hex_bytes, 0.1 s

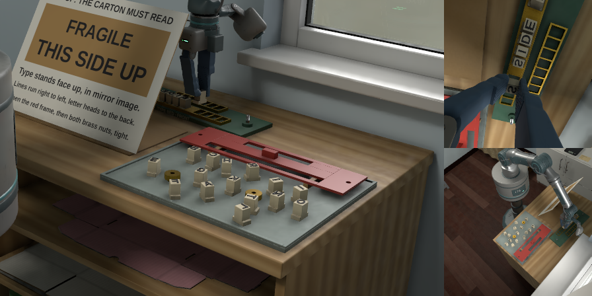R -17 509 1600, 1 100 0, 65 -1 76, 19. Base. Camera 576, 2 37 93, 100 -6 0

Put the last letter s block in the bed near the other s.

7FB7FF838800800800D80800800800
